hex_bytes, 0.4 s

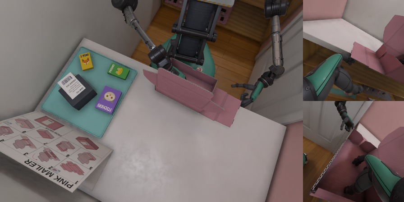R 113 879 353, -1 100 -2, 84 0 -55, 80, tips 15 -1 125, 24 95 126, 7 95 125, -10 40 66, -21 39 60. L 416 927 306, -89 45 8, 6 -6 100, 80, tips 15 1 124, 23 -94 125, 6 -94 126, -10 -40 66, -21 -39 59. Base. Camera 1696, -1 96 29, 100 1 0

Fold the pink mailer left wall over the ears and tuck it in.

8008008008008008001BC7F28018008008008008008008008008008008008008009617D67207E67DE84572B8027388048048B68008008BC800800800800800800800800800800
